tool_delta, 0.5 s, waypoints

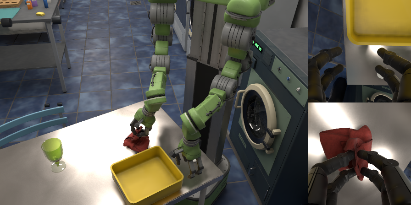R -79 938 990, -34 93 17, -81 -38 44, 1, tips 19 -14 145, 18 4 146, -18 8 146, -18 -11 146. L 133 918 755, 0 100 1, -49 -1 87, 61, tips 18 38 147, 18 -39 147, -18 -39 147, -18 39 147. Base. Camera 1016, 0 61 79, 100 0 0

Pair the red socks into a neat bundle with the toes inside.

R499476512495500500499t500502499i500504497m500500497r500503497 L500501500501500500501t500500500i500500500m500500500r500501500 B500500500
